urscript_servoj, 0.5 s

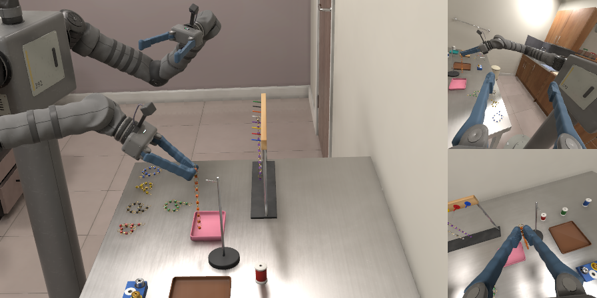R joints 82 63 -82 99 -143 53 30, 724 -369 213, 83 7 -56, 9 -100 1, 5. L joints 42 32 -13 102 -85 104 -69, 452 102 349, -27 -96 -7, -95 25 17, 124. Camera 1223 -1487 871, -31 84 -44, 95 32 -6
servoj([1.4294, 1.1079, -1.4228, 1.7339, -2.5011, 0.9317, 0.5305]) # right
rq_move(245) # right
servoj([0.7414, 0.5525, -0.2338, 1.7799, -1.4790, 1.8227, -1.2048]) # left
rq_move(0) # left

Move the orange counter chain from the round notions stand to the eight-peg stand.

servoj([1.4608, 0.8866, -1.4651, 1.7691, -2.6826, 1.0789, 0.6768]) # right
rq_move(242) # right
